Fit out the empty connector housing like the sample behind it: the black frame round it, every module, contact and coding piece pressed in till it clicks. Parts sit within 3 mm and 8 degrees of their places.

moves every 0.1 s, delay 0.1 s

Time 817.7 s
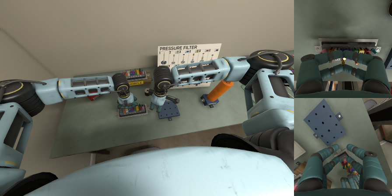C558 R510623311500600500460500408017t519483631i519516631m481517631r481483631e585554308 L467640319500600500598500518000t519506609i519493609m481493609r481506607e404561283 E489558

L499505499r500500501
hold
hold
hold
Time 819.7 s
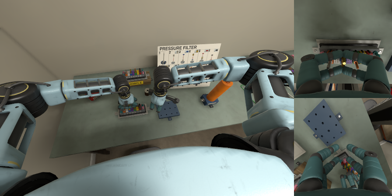C558 R510623311500600500460500408017t519483631i519516631m481517631r481483631e585555309 L467643321500600499598500518000t519506609i519493609m481493605r481505602e404563284 E489558

L500492499r500501505
L501487499
L501481499
L500482503
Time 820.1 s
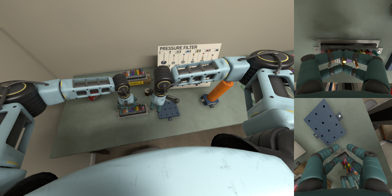C558 R510622311500600500460500408017t519483631i519516631m481517631r481483631e585554308 L467640320500600500598500518000t519506609i519493609m481493608r481507607e404561283 E489558

L498488511r500499500
L497497514
L497505511m500502499
L499509505
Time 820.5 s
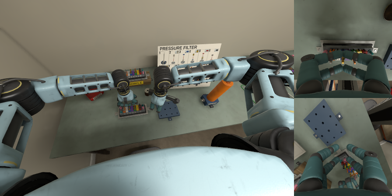C558 R510622311500600500460500408017t519483631i519516631m481517631r481483631e585554308 L466637323500600500598500518000t519506609i519493609m481493608r481507608e405560284 E489558

L500510501
L500508499
L499508499r500498499
L499507499m500502499
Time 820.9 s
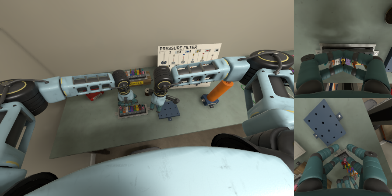C558 R510622311500600500460500408017t519483631i519516631m481517631r481483631e585554308 L466640324500600500598500518000t519506609i519493609m481493608r481507608e405562284 E489558

Lr500499500
hold
hold
L500506499
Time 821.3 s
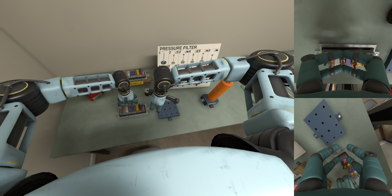C558 R510623311500600500460500408017t519483631i519516631m481517631r481483631e585554308 L466640324500600500598500518000t519506609i519493609m481493608r481506606e405562284 E489558

L500508499
L500510499
L499512499m500501500
L498514499
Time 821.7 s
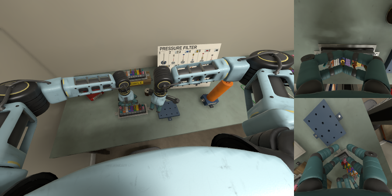C558 R510623311500600500460500408017t519483631i519516631m481517631r481483631e585555309 L467641325500600500598500518000t519506609i519493609m481493607r481506605e406563285 E489558

L498515499
Lr500500504
R499500500
L499509499
